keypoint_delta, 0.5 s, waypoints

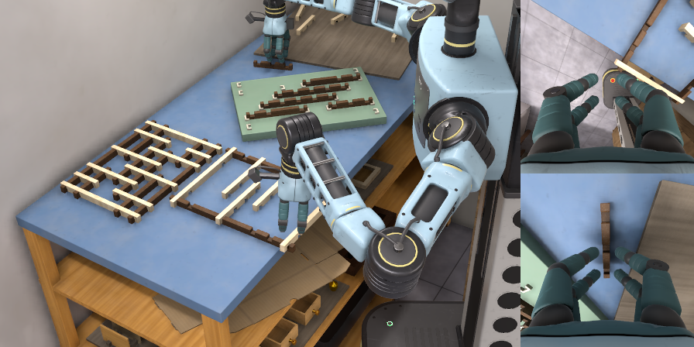R -9 1068 2006, 0 100 0, 30 0 96, 20, tips 19 -18 131, 19 18 131, -19 18 131, -19 -18 131. L 9 989 1159, -8 99 6, 8 -6 99, 23, tips 19 20 131, 19 -20 131, -19 -20 131, -19 20 131. Base. Camera 1911, -3 60 80, 100 6 0

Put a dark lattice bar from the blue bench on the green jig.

R492528501501500504498500495t500499500i500500500m500500500r500500500 L500500500500500504500500495t500499500i500500500r500499500 B500500500
